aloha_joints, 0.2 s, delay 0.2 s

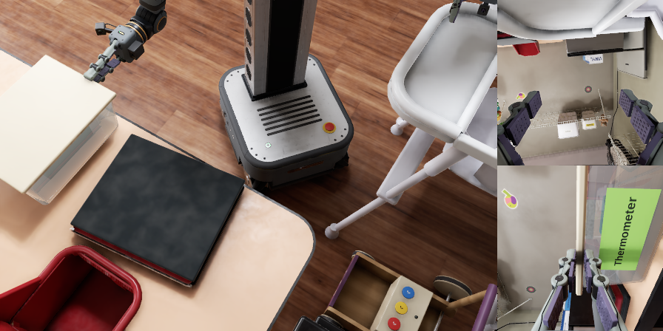R joints -24 17 26 -124 -77 98, 109 -566 125, 65 -76 0, 0 0 -100, 11. L joints -35 38 78 154 -58 39, 332 304 225, 71 -69 -16, 70 71 7, 106. Torso joints 813. Camera 902 -433 994, -45 15 -88, 31 95 0
[-0.611, 0.671, 1.361, 2.695, -1.021, 0.686, 1.00, -0.427, 0.297, 0.447, -2.165, -1.342, 1.717, 0.10, 0.813]

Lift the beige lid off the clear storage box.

[-0.610, 0.671, 1.360, 2.694, -1.021, 0.687, 1.00, -0.693, 0.338, 0.898, -2.028, -1.264, 1.529, 0.00, 0.813]
